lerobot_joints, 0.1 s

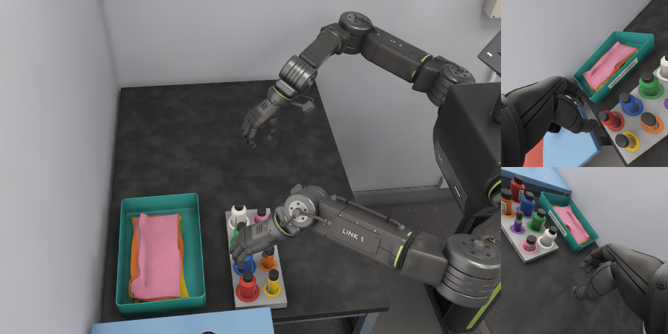R joints 100 50 -91 103 -104 64 -143, 575 -168 180, 1 0 -100, 94 34 1, 36, tips 12 15 104, 18 64 105, 3 64 105, -11 64 102, -24 66 92. L joints 115 38 -115 86 84 -56 46, 638 182 186, -1 0 -100, -100 10 1, 36, tips 13 -15 105, 18 -64 105, 3 -64 105, -11 -64 102, -23 -66 92. Torso joints 610. Base. Camera 739 782 1107, -10 -68 -73, -99 12 3
{"right_j1.pos": 99.8, "right_j2.pos": 50.1, "right_j3.pos": -90.6, "right_j4.pos": 102.6, "right_j5.pos": -104.0, "right_j6.pos": 64.2, "right_j7.pos": -143.2, "right_grip.pos": 45, "right_thumb_x.pos": 12.3, "right_thumb_y.pos": 15.1, "right_thumb_z.pos": 104.1, "right_index_x.pos": 18.1, "right_index_y.pos": 63.6, "right_index_z.pos": 105.0, "right_middle_x.pos": 2.8, "right_middle_y.pos": 63.8, "right_middle_z.pos": 105.5, "right_ring_x.pos": -11.0, "right_ring_y.pos": 64.3, "right_ring_z.pos": 101.8, "right_little_x.pos": -23.6, "right_little_y.pos": 65.6, "right_little_z.pos": 92.1, "left_j1.pos": 115.2, "left_j2.pos": 38.4, "left_j3.pos": -114.6, "left_j4.pos": 86.2, "left_j5.pos": 84.3, "left_j6.pos": -55.5, "left_j7.pos": 46.3, "left_grip.pos": 45, "left_thumb_x.pos": 12.7, "left_thumb_y.pos": -15.2, "left_thumb_z.pos": 104.9, "left_index_x.pos": 18.1, "left_index_y.pos": -63.5, "left_index_z.pos": 105.4, "left_middle_x.pos": 3.2, "left_middle_y.pos": -63.9, "left_middle_z.pos": 105.4, "left_ring_x.pos": -11.0, "left_ring_y.pos": -63.7, "left_ring_z.pos": 102.3, "left_little_x.pos": -23.4, "left_little_y.pos": -65.5, "left_little_z.pos": 92.0, "t1.pos": 609.9, "forward.pos": 0.0, "left.pos": 0.0, "turn_left.pos": 0.0}

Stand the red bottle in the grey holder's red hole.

{"right_j1.pos": 100.0, "right_j2.pos": 50.4, "right_j3.pos": -90.5, "right_j4.pos": 103.1, "right_j5.pos": -103.9, "right_j6.pos": 64.5, "right_j7.pos": -143.1, "right_grip.pos": 63, "right_thumb_x.pos": 12.4, "right_thumb_y.pos": 6.1, "right_thumb_z.pos": 105.1, "right_index_x.pos": 18.1, "right_index_y.pos": 72.6, "right_index_z.pos": 106.0, "right_middle_x.pos": 3.8, "right_middle_y.pos": 72.8, "right_middle_z.pos": 105.5, "right_ring_x.pos": -11.0, "right_ring_y.pos": 72.3, "right_ring_z.pos": 101.8, "right_little_x.pos": -22.6, "right_little_y.pos": 74.6, "right_little_z.pos": 92.1, "left_j1.pos": 115.5, "left_j2.pos": 38.9, "left_j3.pos": -114.6, "left_j4.pos": 87.0, "left_j5.pos": 84.2, "left_j6.pos": -55.7, "left_j7.pos": 46.6, "left_grip.pos": 59, "left_thumb_x.pos": 12.7, "left_thumb_y.pos": -7.2, "left_thumb_z.pos": 104.9, "left_index_x.pos": 18.1, "left_index_y.pos": -71.5, "left_index_z.pos": 105.4, "left_middle_x.pos": 3.3, "left_middle_y.pos": -70.9, "left_middle_z.pos": 105.4, "left_ring_x.pos": -11.0, "left_ring_y.pos": -71.7, "left_ring_z.pos": 102.3, "left_little_x.pos": -23.4, "left_little_y.pos": -73.5, "left_little_z.pos": 92.0, "t1.pos": 609.9, "forward.pos": -0.1, "left.pos": 0.1, "turn_left.pos": 0.0}
